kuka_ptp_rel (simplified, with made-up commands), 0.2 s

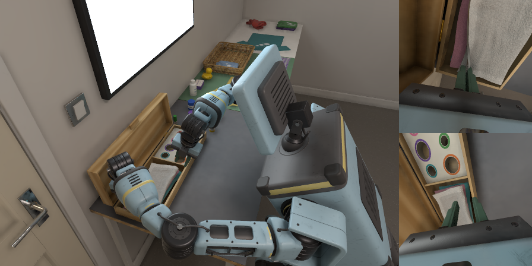R joints 145 9 -96 88 -87 84 -11, 556 24 116, 29 1 -96, -96 0 -29, 32. L joints 130 28 -86 60 91 -97 -50, 668 239 62, 0 0 -100, -99 -12 0, 3. Torso joints 261. Base. Camera 205 697 899, 28 -71 -64, -93 -36 -2

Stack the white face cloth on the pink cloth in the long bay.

R: PTP_REL {A1 0.08, A2 0.00, A3 0.05, A4 0.01, A5 0.04, A6 0.05, A7 0.01}
L: PTP_REL {A1 0.86, A2 0.39, A3 -2.71, A4 0.65, A5 1.82, A6 1.67, A7 0.24}
L: GRIP(0.0)
